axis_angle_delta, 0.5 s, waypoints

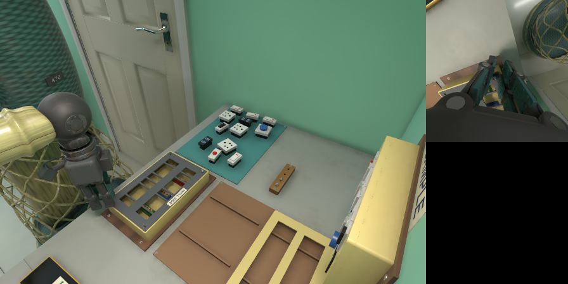R 519 -234 840, -2 -2 -100, -61 79 -1, 16. Camera 924 -485 1321, -31 70 -64, 93 37 -4

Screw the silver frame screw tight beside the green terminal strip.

position: -0.4 0.7 -0.2; rotation: 0.00 0.01 -1.00 24.3; gripper: 0.0
